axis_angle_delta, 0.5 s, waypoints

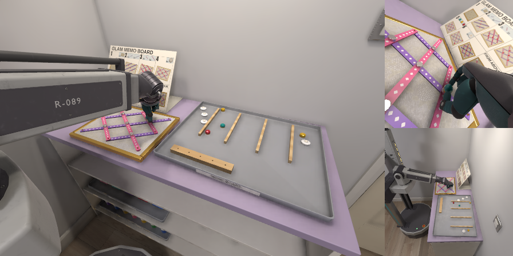R 587 157 35, 1 0 -100, 61 79 1, 3, tips 17 31 104, 18 64 105, 7 33 72, -8 29 66, -17 31 59. Base. Camera 124 -349 458, 69 42 -58, 51 -86 -1

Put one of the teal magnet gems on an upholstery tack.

position: 0.0 0.0 -0.7; rotation: -0.13 0.43 -0.89 0.4; gripper: 0.0; thumb: 0.0 0.3 -0.1; index: 0.0 -0.5 -0.2; middle: 0.0 0.0 0.1; ring: 0.0 0.0 -0.2; little: 0.1 0.0 0.2
base: 0.0 0.0 0.0
